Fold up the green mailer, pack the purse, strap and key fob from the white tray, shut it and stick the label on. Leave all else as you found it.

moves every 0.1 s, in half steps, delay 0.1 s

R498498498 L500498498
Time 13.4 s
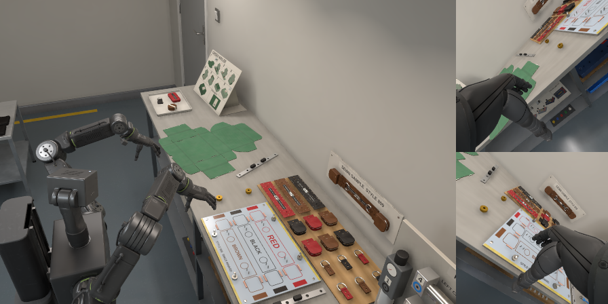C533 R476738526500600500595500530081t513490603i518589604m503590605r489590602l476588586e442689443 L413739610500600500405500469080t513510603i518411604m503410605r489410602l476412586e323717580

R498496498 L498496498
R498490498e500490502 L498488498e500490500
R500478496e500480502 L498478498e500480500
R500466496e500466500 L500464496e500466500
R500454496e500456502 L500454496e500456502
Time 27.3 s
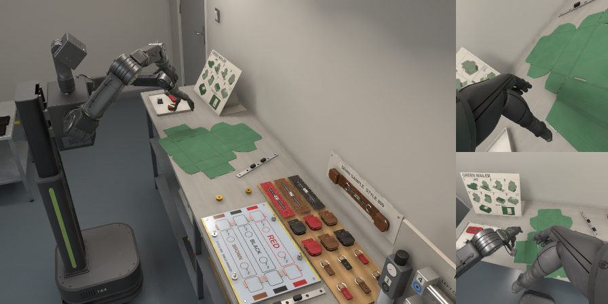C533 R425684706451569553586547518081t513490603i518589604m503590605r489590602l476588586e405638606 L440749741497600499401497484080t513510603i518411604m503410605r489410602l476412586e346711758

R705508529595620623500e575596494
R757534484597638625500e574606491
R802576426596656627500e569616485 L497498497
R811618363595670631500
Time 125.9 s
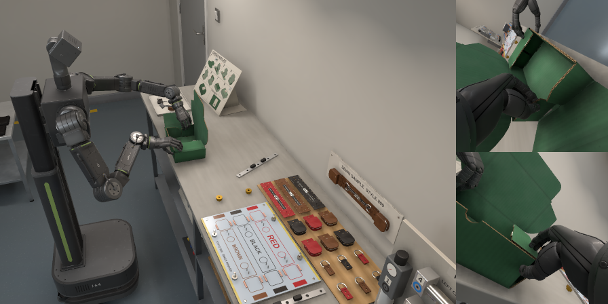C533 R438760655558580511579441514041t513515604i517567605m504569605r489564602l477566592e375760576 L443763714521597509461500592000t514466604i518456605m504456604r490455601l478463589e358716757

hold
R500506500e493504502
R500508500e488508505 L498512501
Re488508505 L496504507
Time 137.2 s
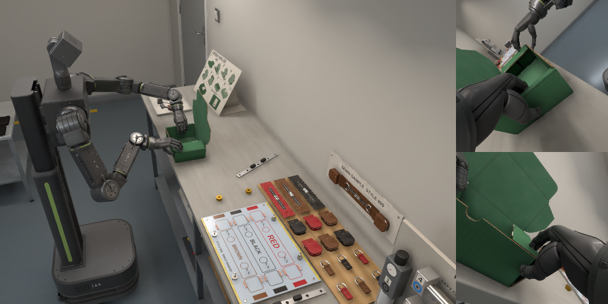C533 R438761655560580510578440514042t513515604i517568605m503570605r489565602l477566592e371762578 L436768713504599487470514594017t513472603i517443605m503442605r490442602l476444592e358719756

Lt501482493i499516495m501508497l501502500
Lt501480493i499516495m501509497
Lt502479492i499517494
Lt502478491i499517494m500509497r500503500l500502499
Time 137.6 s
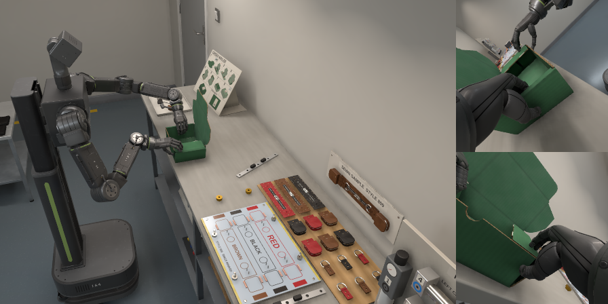C533 R438761655560580510578440514042t513515604i517568605m503570605r489565602l477566592e371762578 L436768713504599487470514594015t513472603i518444605m504444605r490443602l477445592e358719756

L500500500t502477490i499518494m500510497
hold
Lt502475488i500518493r500503499
Lt503474488i500518493m500509497r500503499
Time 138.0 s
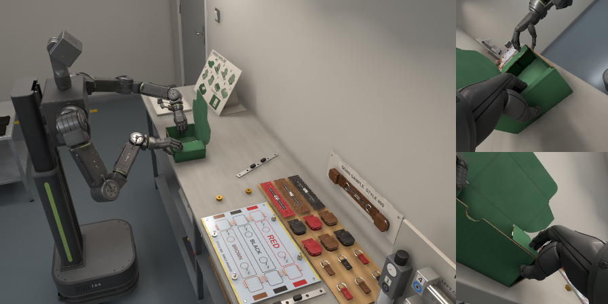C533 R438761655560580510578440514042t513515604i517568605m503570605r489565602l477566592e371762578 L436768713504599487470514594011t513471603i517447605m503446605r489445602l477446591e358719756

hold
Lt503474487i499517493
hold
Lt503476488i499515494m501507497r500502500
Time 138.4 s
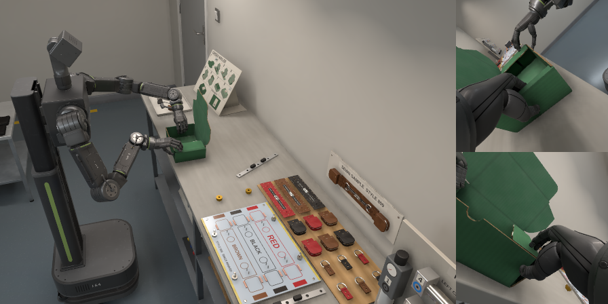C533 R438761655560580510578440514042t513515604i517568605m503570605r489565602l477566592e371762578 L436768713504599487469514594004t513467603i518451604m503450604r489448601l477447591e358719756

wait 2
Lt503477489i500514494m500506498
Lt502479491i500512495m500505498
Lt502483493i500510496m500504498
Lt501493497i500504498m500502499
Lt500500499i499500500m500499500r500499500
L501506496494500498500l500501500
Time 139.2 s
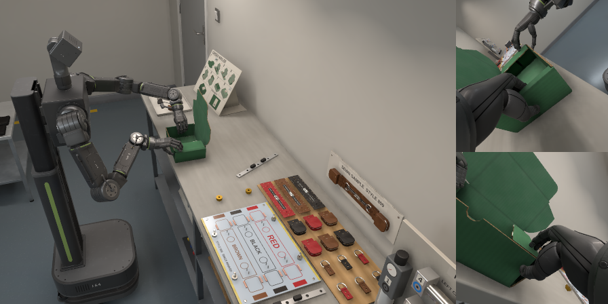C533 R438761655560580510578440514042t513515604i517568605m503570605r489565602l477566592e371762578 L436768713504599487469514594005t513469603i517451604m504450604r489449601l477447591e358719756

L501514496487500496500t500499500
L501522498487500496500t500502501i501497501m500499501r500499501l500499501
L499526498t500500501i501499501r500505501l500504501
L499524498t501494498i501502499
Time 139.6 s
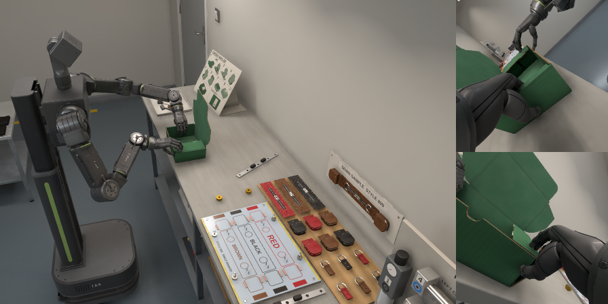C533 R438761655560580510578440514042t513515604i517568605m503571605r489566602l477566592e371762578 L436770713506598481470520593010t512472604i517449605m504449605r489448602l477447592e357721755

L499522498t501491497i500505498m500501499
L499520498t501493498i500503499
L498522499
L500524500t501491498i500501500m500501500r500502499
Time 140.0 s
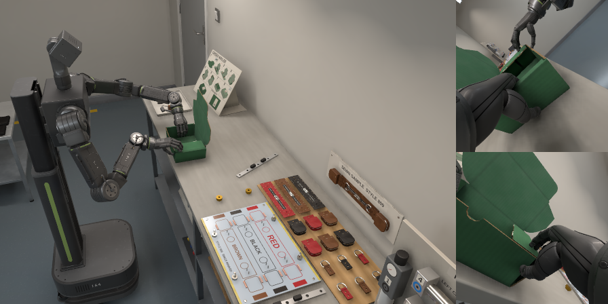C533 R438761655560580510578440514042t513515604i517568605m503571605r489566603l477566592e371762578 L436773713507598481470520593008t512472604i517452604m504450604r489452602l476450592e357722755

L500524500i500502499
L500522500
Lt501492498i501500500
L498520501t501493498i500499500m500499500
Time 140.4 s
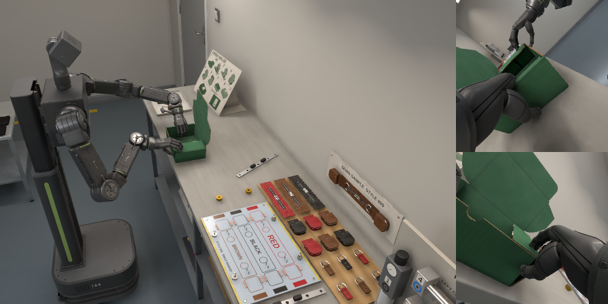C533 R438761655559580510578440514042t513515604i517568605m503571605r489566603l477566592e371762578 L436774712507598482471520594008t512472604i517453604m504450604r489453602l476451592e358723754

Lt501494498
Lt501494499i500499501
hold
Lt501491498i500501500m500501500
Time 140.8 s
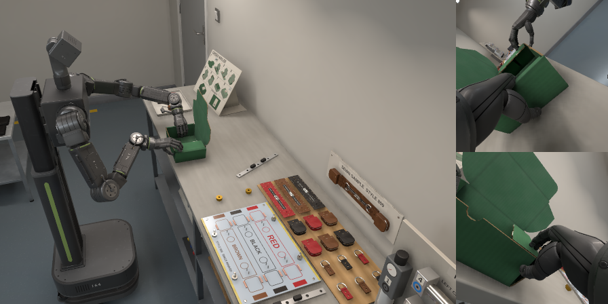C533 R438761655559580510578440514042t513515604i517568605m503571605r489566603l477566592e371762578 L436774712507598482471520594009t512473604i518452605m504449604r489453602l476451592e358723754

R501502498501494504500t500500501r501499499e496500493 L498518501
R499494496502484507500t500498501i501498500m500496500r501500500l500502500e491498483 L498516501t501493498i500500499m499500500
R497484495503476509500t499493501i501502500m500499500r500505500l500506500 L498512501t501495498i500499500m500499500
R495474494506472508500t499496500i500499500m500498500r500503500 L498510501t501496499i500498501r501500500
R496470493504470507500t500492500i500505500m500503500r500507500l500507499 Lt501495499
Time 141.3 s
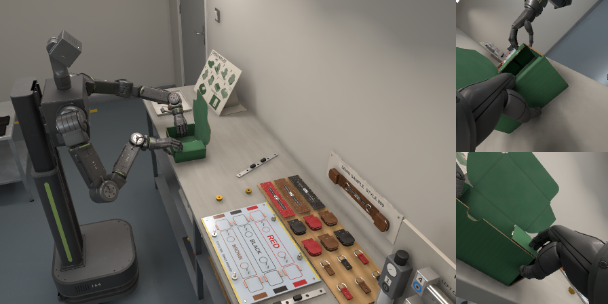C533 R438760654557581515579442519044t513513605i518569605m503570605r490567602l477568592e370762575 L436774712507598482471520594009t513473604i518452604m503450604r489453602l476451592e358723754

R498470491503470509500t500497500i500501500m500502500r500502500l500505499 L498510501t501491498i500501500m500501500
R498472491498468514500t500494500i500506500m500505500r500505500l500504499 Li500502499
R503476488492466519500t500499500i500503500m500501500r500501500l500501500
R506478487485464523500t500496500i500506500m500504500r500504500 L498510499t501493498
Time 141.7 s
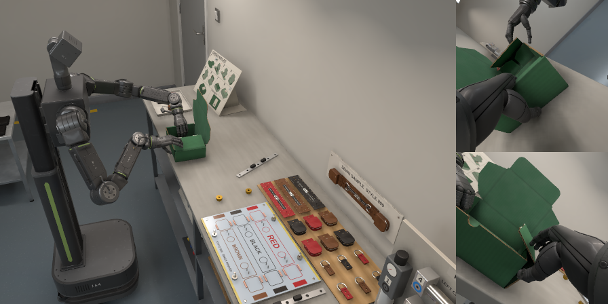C533 R438756654549584525578445531053t513507605i517573606m503572605r490572602l477575591e375756567 L436774713507598481471520594008t513472604i517452604m504450604r490453602l476451592e357723754

R509480484482462526500t500498500m500502500r500502500 Lt501495498i500499500m500499500
R509482484479462527500t500497500i500502500m500503500r500503500l500501500 Lt501495499
R509482484479462527500i500499500 Lt500496499
R508482486479464527500l500502499 Lt501493498
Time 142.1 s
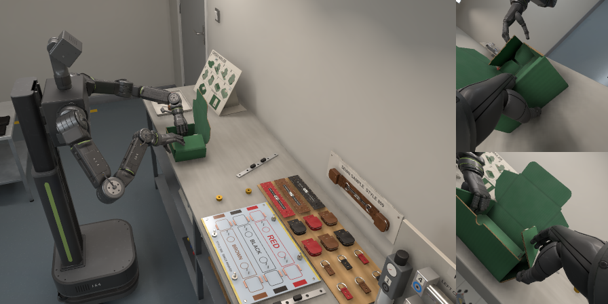C533 R438753651532591525576459551060t512504605i517578606m503575605r490575602l477575591e384746560 L436774713507598481471520593009t513473604i518452604m504450604r490453602l476451592e357723754

R508482488479464527500l500502499 Lt501491498i500501500m500501500
R510486488483462522500
R512490489487458517500t500498500i501500500
R517492492491454508500t500501500m500499500
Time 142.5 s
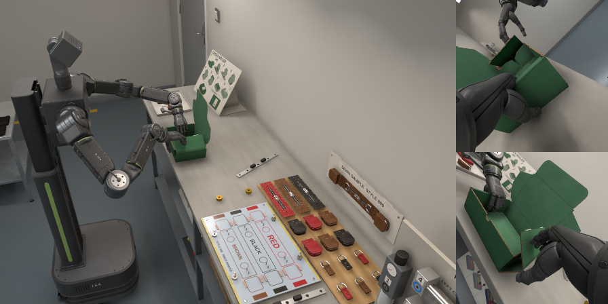C533 R439751649514597519568477570061t512503605i517577606m503576605r490576602l477575592e393736557 L436774713507598481471520593009t513472604i518452604m504450604r490453602l476451592e357723754

R521496494495452503500t500506500i500497500m500498500l499502499 Lt501493498m500499500
R523498494498452499500t501512500i500494501m500497500 Lt501495498i500499500
R525500495499452498500t501515499i500492500m500496499 Lt500496499r499500500
R525500495499452496500t500496500i500501500m500501500 Lt500497499i500498500
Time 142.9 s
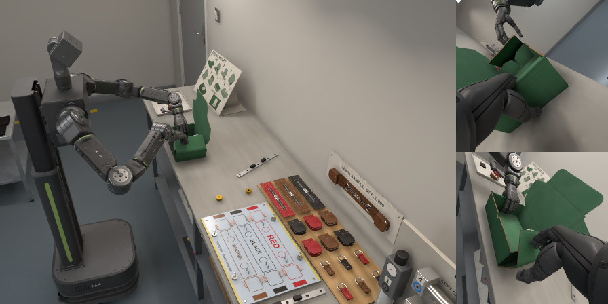C533 R442750648506598517547483586055t513507605i517575606m503575605r490576602l477575592e396730556 L436774713507598481471520593009t513472604i518452604m504450604r490453602l476451592e357723754

R524500497499450496500t499494500i500501499m500499500r500496500l500502500 Lt501494498i500500501
R524500497499450496500t499489500i500505500m500502501r500499500l500503499 Lt501492498i500501500r500501500
R524500497499450498500m500501500 Lt501490497i500503499m500501500
R520500497499460498500
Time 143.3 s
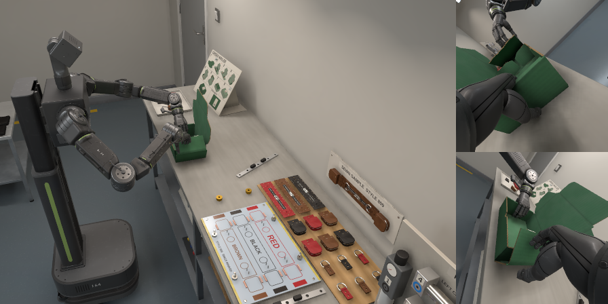C533 R446750647503598517522482596055t513506605i518573605m503574605r490574602l477576591e399728559 L436774712507598481471520593010t513473604i518451605m504449604r489453602l476451592e357723754

hold
Ri500501499 Lt501491498
Lt501492498r500501500
Li500500501
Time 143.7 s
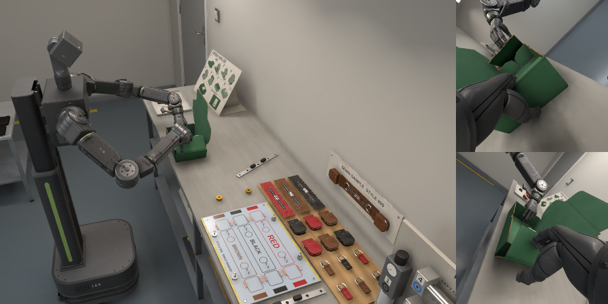C533 R449750646500598517504483598060t512503605i518575606m503575605r490575602l477577591e402728562 L436774712507598481471520593008t513472604i518453604m504450604r489453602l476451592e357723754

Lt501493498
Li500499500m500499500
Lt501495499
R499500502 Lt501496499i500498500
R501502502i500500501
Lt501494498
Lt501493498i500501500
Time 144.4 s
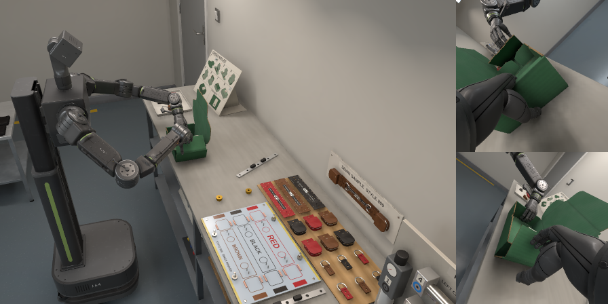C533 R449750646501599517504483598060t512503605i518576605m503575605r490575602l477577591e402728562 L436774712507598481471520593010t513473604i518451604m504449604r489453602l476451592e357723754

hold
Lt501491498i500502499m500501500
Ri500500499
R502500501502498499500t500501500i500499500l500499500
R508506502515492500500t500504500i500500499m500499500 Lt501492498
R515512506529486502500t501509500i500497500m500497500r500499500l500499501 Lt501493498
